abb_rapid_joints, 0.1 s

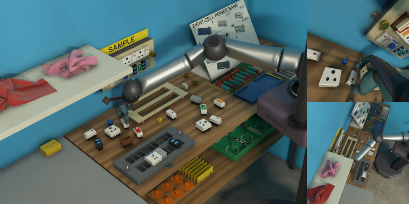R joints -38 86 55 43 79 -70 -83, 548 530 57, 2 0 -100, 99 -15 2, 57, tips 15 11 124, 24 83 125, 7 82 125, -10 40 66, -22 39 59. Torso joints 741. Base. Camera -805 1108 1148, 72 -39 -57, -50 -86 -5
MoveAbsJ [-37.9,85.8,54.7,42.8,79.3,-70.1,-82.8], vmax, fine, tool0;
g_MoveTo 56.9;
Set_thumb [15.1,10.7,124.3];
Set_index [23.5,82.8,125.4];
Set_middle [6.7,82.5,125.1];
Set_ring [-10.0,40.1,66.0];
Set_little [-21.5,39.4,59.3];
Set_torso [740.5];
Set_base [0.0,0.0,0.0];

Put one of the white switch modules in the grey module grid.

MoveAbsJ [-38.0,86.8,55.0,41.6,79.8,-69.4,-84.2], vmax, fine, tool0;
Set_thumb [15.2,10.8,124.3];
Set_index [23.8,82.1,125.3];
Set_middle [6.6,82.6,125.1];
Set_ring [-10.1,40.4,65.6];
Set_little [-20.7,38.9,59.5];
Set_base [-0.2,0.0,0.0];
